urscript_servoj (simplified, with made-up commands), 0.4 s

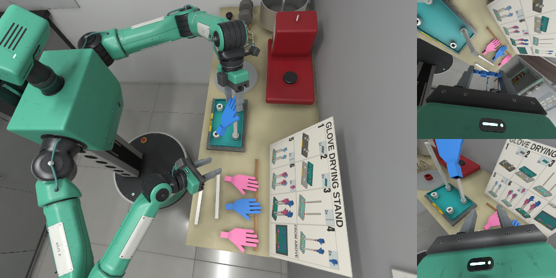R joints 59 66 -55 132 -126 50 19, 571 -199 1030, 71 49 -50, 66 -71 24, 48. L joints 91 19 -62 81 -84 93 96, 642 -12 1132, 4 -45 -89, 52 -75 40, 58. Torso joints 577. Base. Camera 662 -399 1739, -15 39 -91, 99 7 -13
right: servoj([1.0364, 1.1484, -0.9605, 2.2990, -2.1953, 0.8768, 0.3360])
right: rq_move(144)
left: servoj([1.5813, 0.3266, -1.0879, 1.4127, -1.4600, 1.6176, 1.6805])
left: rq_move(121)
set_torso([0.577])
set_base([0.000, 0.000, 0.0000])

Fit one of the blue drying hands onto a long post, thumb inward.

right: servoj([0.9585, 1.1332, -1.0013, 2.2160, -2.2877, 1.0898, 0.6335])
right: rq_move(154)
left: servoj([1.6906, 0.4620, -1.1112, 1.5714, -1.6089, 1.7177, 1.3247])
left: rq_move(144)
